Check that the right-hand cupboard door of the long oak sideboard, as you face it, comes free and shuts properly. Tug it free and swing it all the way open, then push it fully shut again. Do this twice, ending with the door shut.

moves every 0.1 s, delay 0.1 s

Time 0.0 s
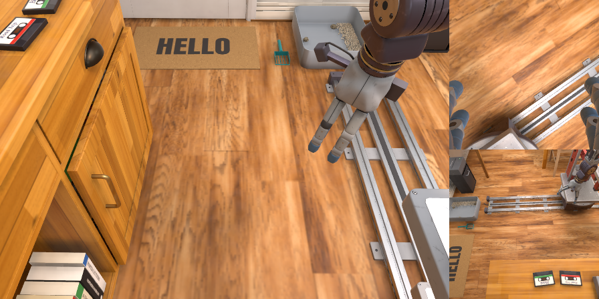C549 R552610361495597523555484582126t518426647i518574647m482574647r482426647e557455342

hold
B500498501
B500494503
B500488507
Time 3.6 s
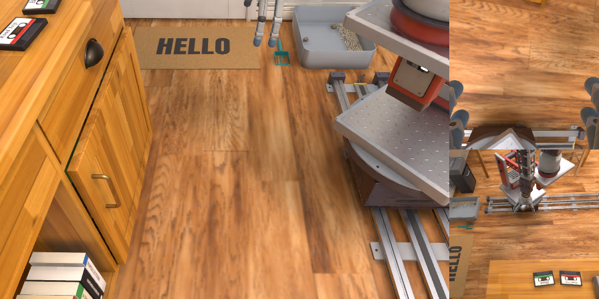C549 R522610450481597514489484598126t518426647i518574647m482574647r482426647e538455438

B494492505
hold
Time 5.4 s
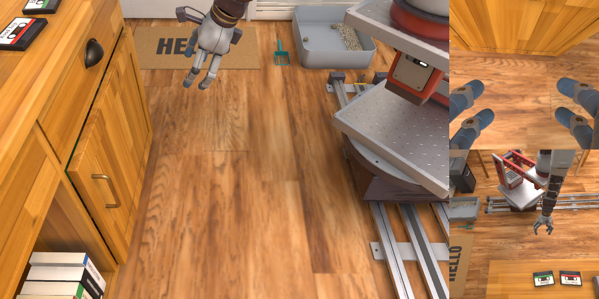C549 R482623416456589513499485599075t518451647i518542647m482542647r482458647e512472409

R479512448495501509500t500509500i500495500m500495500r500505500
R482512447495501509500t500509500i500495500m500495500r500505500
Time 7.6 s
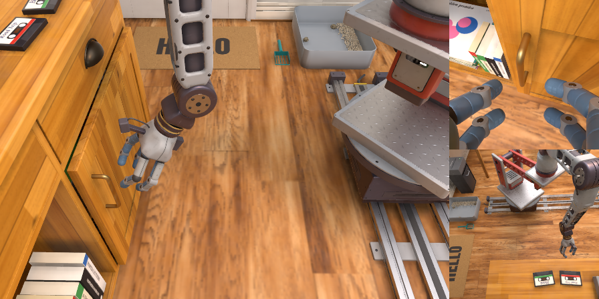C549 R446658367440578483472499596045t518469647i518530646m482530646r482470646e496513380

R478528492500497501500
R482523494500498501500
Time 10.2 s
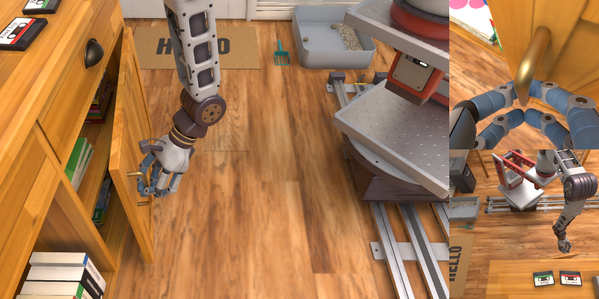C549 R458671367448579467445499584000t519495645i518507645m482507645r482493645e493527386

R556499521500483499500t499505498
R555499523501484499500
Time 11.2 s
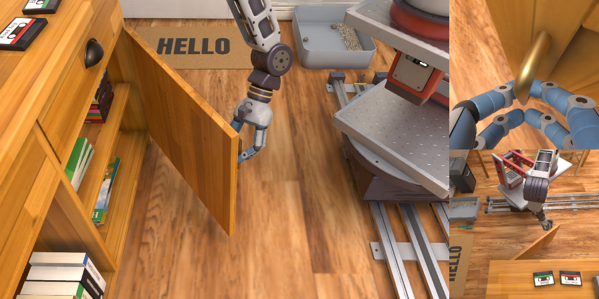C549 R512670394472582450413500549000t518494646i518507645m482507645r482493645e496531433

R541500543501491499500
R539500545501492499500
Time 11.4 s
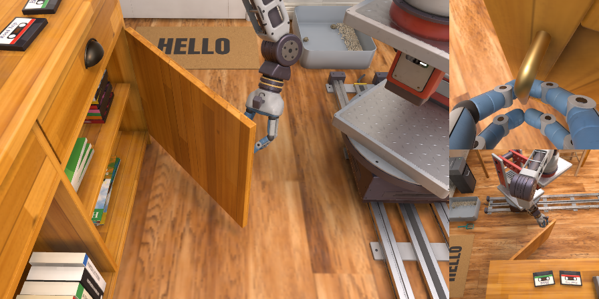C549 R520670402475582449410499543000t518494646i518507645m482507645r482493645e502531447

R536500546501493499500
R534500548501493499500
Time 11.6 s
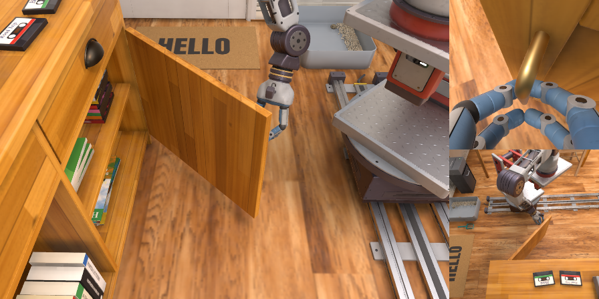C549 R528670411478583448407499538000t518494646i518507645m482507645r482493645e510532462

R531500550500494499500
R529500552500495499500
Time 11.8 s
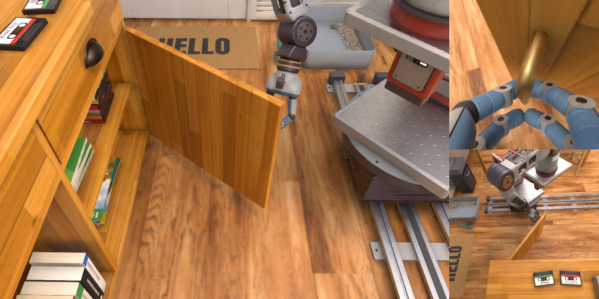C549 R535670421481583447406499534000t518494646i518507645m482507645r482493645e521531475

R527501554501496499500
R524501555501497499500
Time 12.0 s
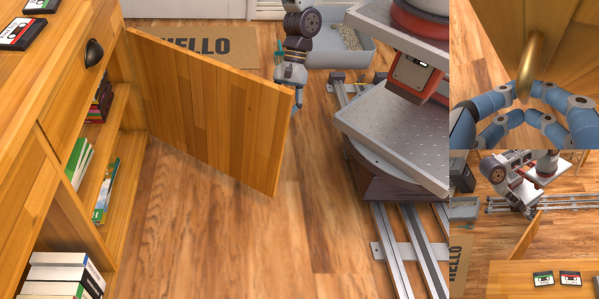C549 R541670431482583446405500531000t518494646i518507645m482507645r482493645e532529486

R521500556500498500500
R518500557500498500500
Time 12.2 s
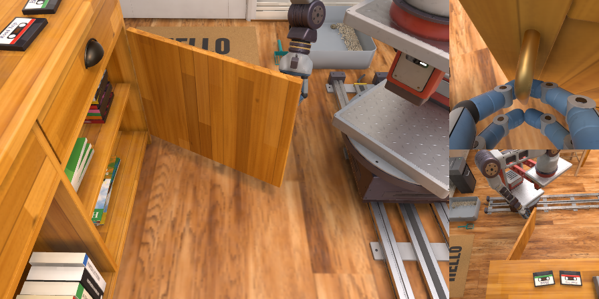C549 R547670442483583446404500529000t518494646i518507645m482507645r482493645e543527493

R516501558
R513501559500500499500
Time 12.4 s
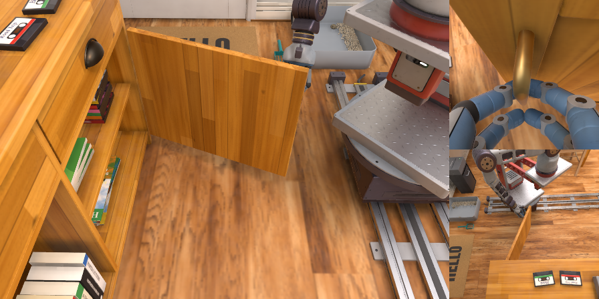C549 R551670453484582446404499528000t518494646i518507645m482507645r482493645e553525498

R511500559
R509500559499501500500
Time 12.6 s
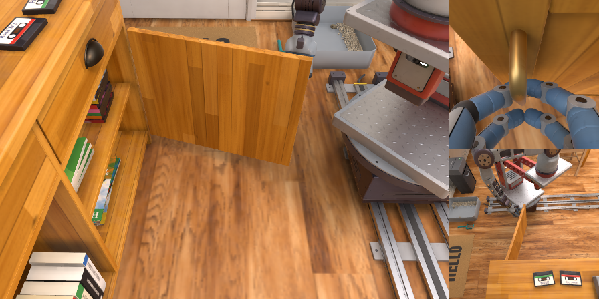C549 R553670465484582446404500528000t518493646i518507645m482507645r482493645e561525501

R506501559499502500500
R504501559499503500500
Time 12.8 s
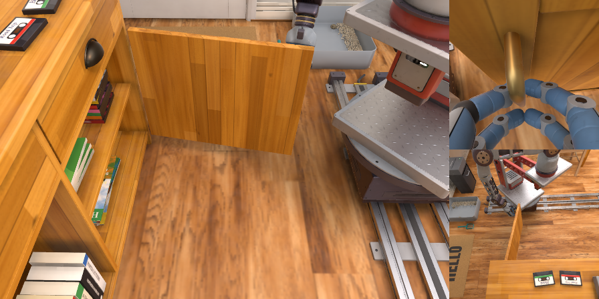C549 R555670477483582445404500529000t518493646i518507645m482507645r482493645e566525503

R501501559499504500500
R499500559499505500500
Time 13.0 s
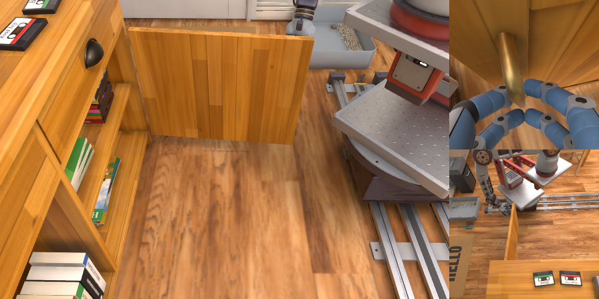C549 R556670489482581445405500531000t518493646i518507645m482507645r482493645e571526504

R495500557499505501500
R494501553499505501500
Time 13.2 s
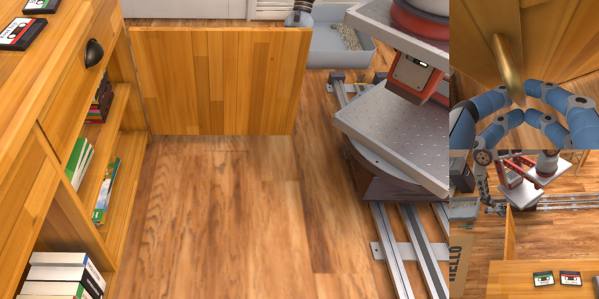C549 R556670501480581445406500534000t518493646i518507645m482507645r482493645e574529505

R493501544500505500500
R493501535500505500500
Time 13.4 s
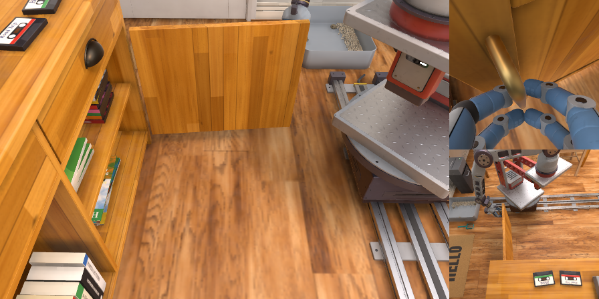C549 R555671511478580444407500537000t518493646i518507645m482507645r482493645e576534506

R494500524
R496500516500502501500
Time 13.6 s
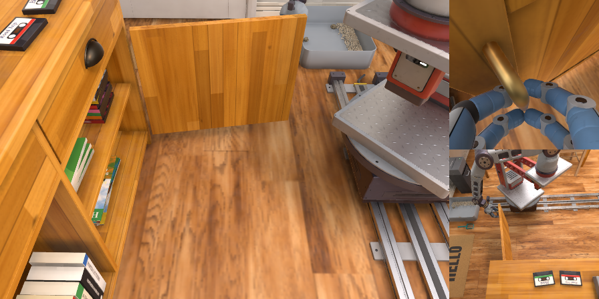C549 R553671518476580445408500540000t518493646i518507645m482507645r482493645e577537506

hold
Rt500506497
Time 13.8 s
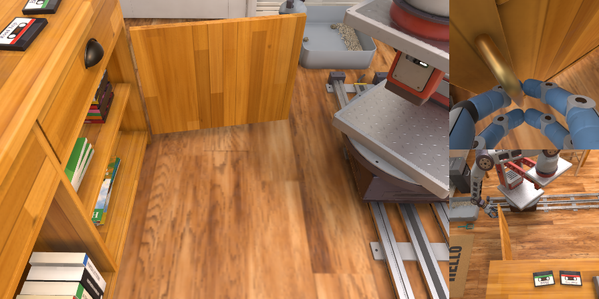C549 R553671520475580445409500541000t519491647i518506645m482507645r482493645e577540506

R500500503t499511495
R500500503500501500500t498515493
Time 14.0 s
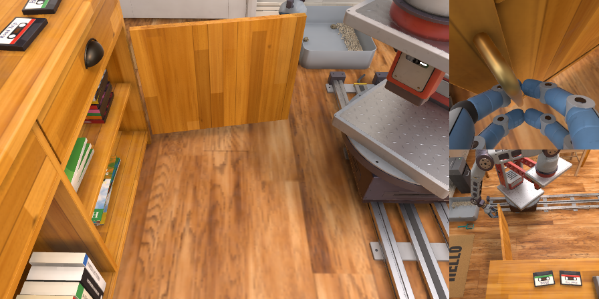C549 R553671520475580445409500541000t519491646i518506645m482507645r482493645e577540506

Rt498519491
Rt497521489
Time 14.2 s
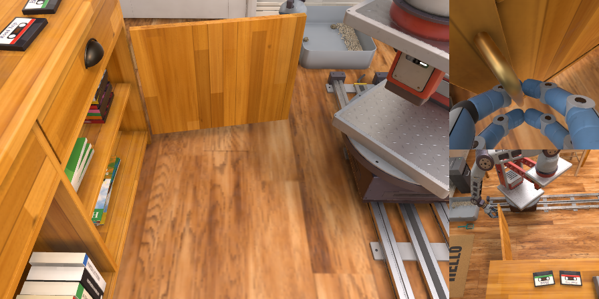C549 R553671519475580445409500542000t519493646i518506645m482507645r482493645e577540506

R500499499501499500500t497522487
R502499490501498500500t498522486
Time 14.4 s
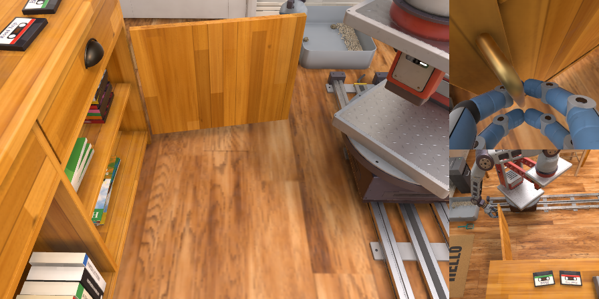C549 R553671519475580445409500542000t518495646i518507645m482507645r482493645e578540506

R504499477501496500500
R506500463501495499500t501510494
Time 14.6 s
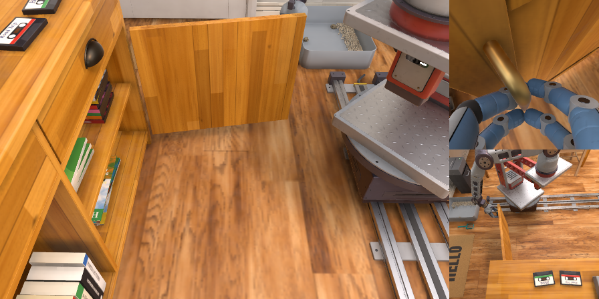C549 R554671517476580445409500540000t516502642i518512647m482507645r482493645e577538506

R507500452501495499500t502497501m500494498
R506499445501495499500t502493504m500491497r500504499
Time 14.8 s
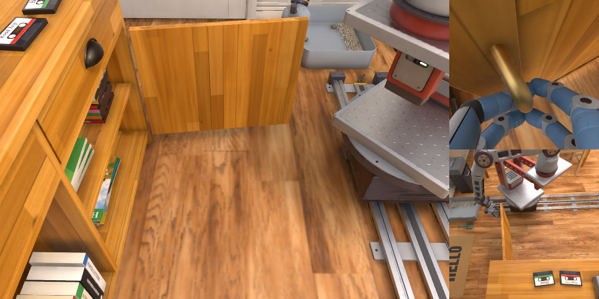C549 R555671509478581446407500537000t517504641i518514647m482508645r482494645e576534506

R503499442501494499500t501494503m500488496r500506498
R501499440501495499500t501496502m500487495r500509497
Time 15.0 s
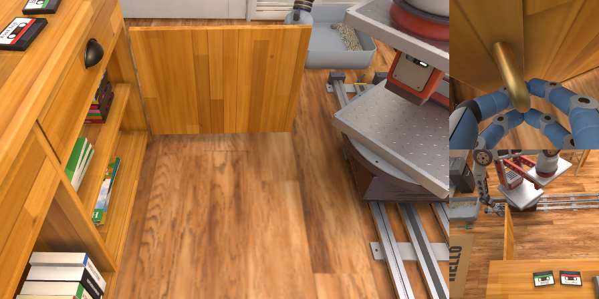C549 R556671497480582446406500534000t518499643i518511647m482506645r482492646e575530506

R499499441500496500500m500492497r500512495
R496499441500497500500m500498499r500507497
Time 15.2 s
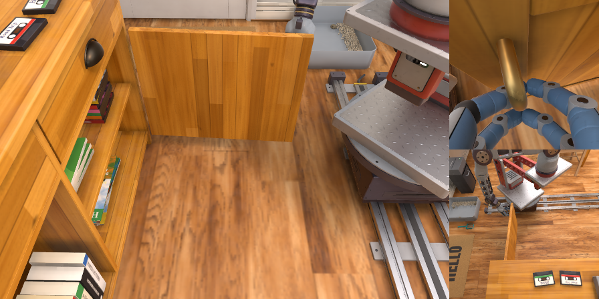C549 R556671485482582446405500531000t518496644i518509646m482503645r482492646e571527505

R493500441501497500500m500500499r500505498
R490500441m500500499r500504498
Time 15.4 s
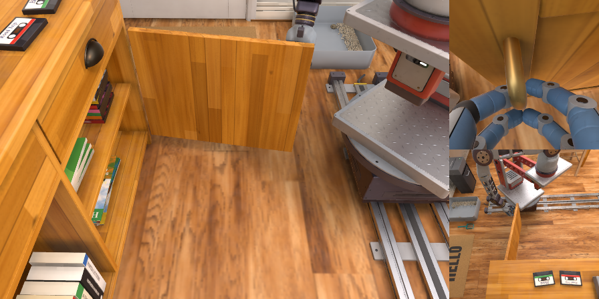C549 R555670473483582446404500529000t518495645i518509646m482505645r482492646e568525503

R488499442
R486499443500500499500
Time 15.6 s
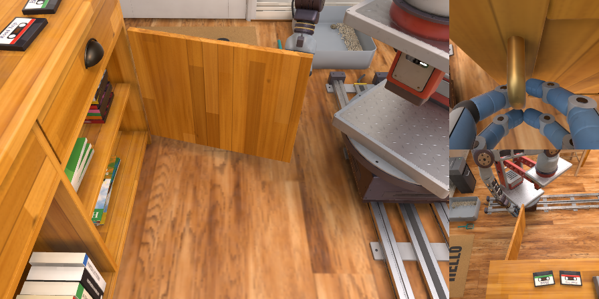C549 R552671462484583446404500528000t518495645i518509646m482506645r482493646e562524501

R483500443500501499500
R481500444r500503499
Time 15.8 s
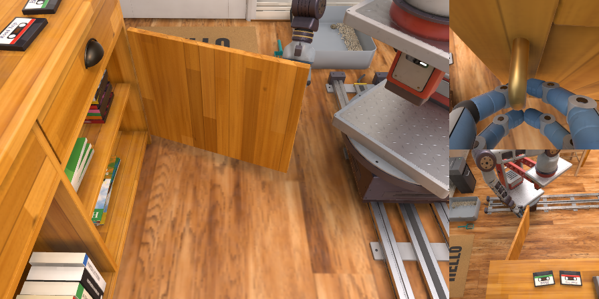C549 R549670450485583446404500528000t518495645i518509646m482506645r482493645e554525498

R479500446500503500500
R476500448500504501500
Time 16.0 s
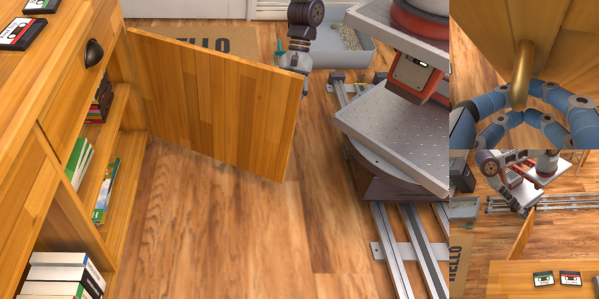C549 R545670439485583447404501528000t518495645i518509646m482506645r482493646e545526494

R473500449500504501500
R470500450500505501500
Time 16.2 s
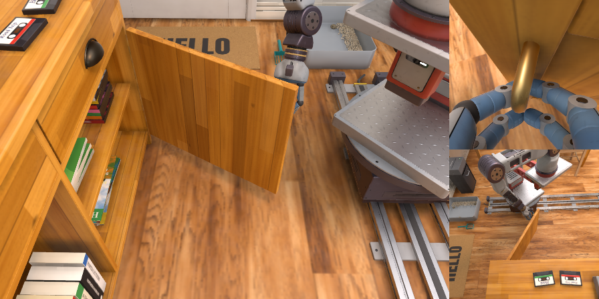C549 R540670428483583447405500531000t518495645i518509646m482506645r482493646e534528487

R468500451499506500500
R466500452499507501500
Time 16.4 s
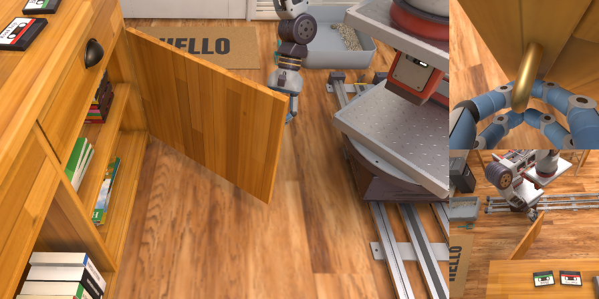C549 R534670418481583448406500534000t518495645i518509646m482506645r482493646e523530477

R463500454499507501500
R461500456499508501500
